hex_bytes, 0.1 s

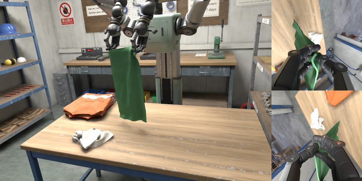R -172 167 1283, -27 87 -42, 60 49 63, 0, tips 0 -3 143, 23 0 143, 0 13 148, -23 0 144. L -16 168 1143, -38 87 -32, -54 -49 -69, 0, tips 0 4 142, 23 -1 144, 0 -14 147, -23 -3 144. Base. Camera 1449, -3 33 94, 100 8 0

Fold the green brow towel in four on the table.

80F84786A7BE809801FFF8008008008008008008008008008008008008107C186D828809802FFF800800800800800800800800800800800800800800800
